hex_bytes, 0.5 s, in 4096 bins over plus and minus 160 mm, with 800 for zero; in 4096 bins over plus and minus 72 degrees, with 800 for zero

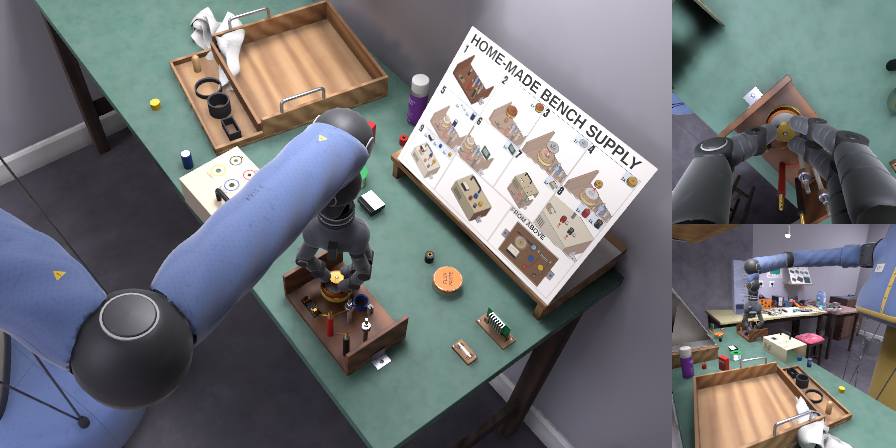R -2 1090 691, 0 100 0, 99 0 -14, 14, tips 0 -20 176, 15 16 177, -15 16 177. Base. Camera 1159, 0 80 59, 100 0 0

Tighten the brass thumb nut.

8058077B0802800750DA080079381980085580F80084780E800800800
